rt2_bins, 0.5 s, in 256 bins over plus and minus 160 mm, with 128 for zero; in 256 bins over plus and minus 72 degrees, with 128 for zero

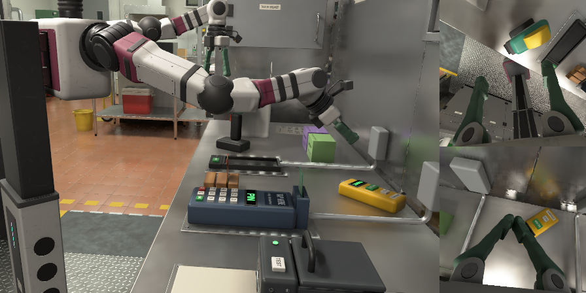R 551 -594 150, 62 -41 -67, -67 -72 -17, 0. L 524 -63 277, 0 0 -100, 0 -100 0, 100. Camera -361 -1099 397, 64 72 -28, 76 -65 3

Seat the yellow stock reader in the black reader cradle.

0 110 97 72 116 139 121 255 128 128 128 128 128 128 0
